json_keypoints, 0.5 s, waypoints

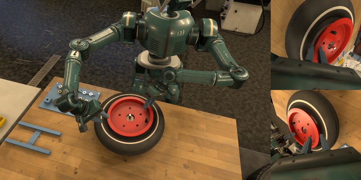R 541 -275 160, -25 51 -82, 38 -73 -57, 29. L 419 -76 113, 33 -40 -85, 55 -65 52, 15. Base. Camera 981 -126 894, -65 -2 -76, -8 100 5
{"right": {"points": [571.0, -336.1, 259.0, 531.6, -257.0, 174.1, 550.0, -292.9, 146.3]}, "left": {"points": [378.4, -27.5, 215.1, 428.2, -87.1, 122.1, 408.9, -64.6, 103.8]}, "base": [0.0, 0.0, 0.000]}

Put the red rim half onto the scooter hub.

{"right": {"points": [570.7, -335.8, 259.3, 531.3, -256.8, 174.4, 549.8, -292.7, 146.6]}, "left": {"points": [376.1, -29.5, 206.3, 423.4, -84.3, 110.1, 412.2, -71.5, 99.4]}}
